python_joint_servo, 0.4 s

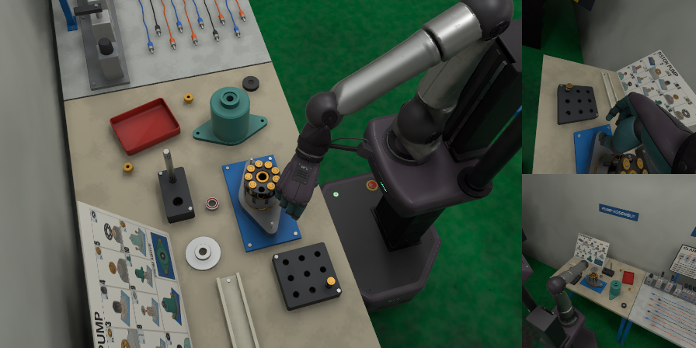R joints -11 -2 -1 115 36 43 -63, 429 149 1014, 1 1 -100, 63 77 1, 14, tips 15 27 124, 16 68 125, 7 44 74, -10 40 66, -22 39 59. Torso joints 595. Base. Camera 686 576 2022, -17 -46 -87, -96 28 4
arm.servo_j([-0.187, -0.030, -0.025, 2.009, 0.635, 0.745, -1.106])
arm.gripper.move(0.014)
arm.move_thumb(0.015, 0.027, 0.124)
arm.move_index(0.016, 0.068, 0.125)
arm.move_middle(0.007, 0.044, 0.074)
arm.move_ring(-0.010, 0.040, 0.066)
arm.move_little(-0.022, 0.039, 0.059)
torso.move(0.595)
base.move(0.000, 0.000, 0.000)

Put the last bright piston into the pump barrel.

arm.servo_j([-0.362, 0.084, 0.145, 2.017, 0.564, 0.515, -0.893])
arm.move_index(0.016, 0.067, 0.125)
arm.move_little(-0.021, 0.039, 0.059)
